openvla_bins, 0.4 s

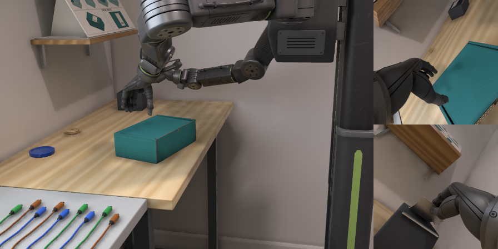R -165 -186 1831, -84 46 30, -51 -85 -14, 0, tips 13 34 103, 17 42 105, 3 44 104, -10 37 101, -23 41 92. L -133 -43 1271, 2 96 28, 73 17 -66, 60, tips 13 -3 104, 18 -76 105, 3 -76 105, -11 -76 102, -23 -77 91. Base. Camera 1221, -3 -96 -28

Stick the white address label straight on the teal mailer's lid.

123 102 121 128 128 128 0 128 127 128 128 128 128 128 128 128 127 129 128 128 128 128 128 128 128 128 128 128 190 128 128 128 128 128 128 128 128 128 128 128 128 128 128 128 128 128 128
